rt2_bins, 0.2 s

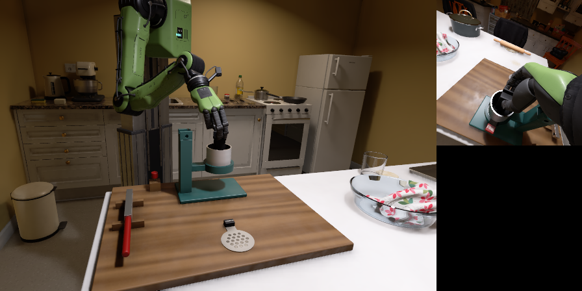R 488 -244 204, 17 19 -97, 78 -62 1, 23, tips 15 27 124, 23 65 125, 6 65 125, -10 43 56. Base. Camera 873 -833 383, -53 80 -29, 83 56 4

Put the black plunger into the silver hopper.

0 128 128 128 128 128 128 231 127 123 130 129 130 129 128 130 130 128 128 128 128 128 128
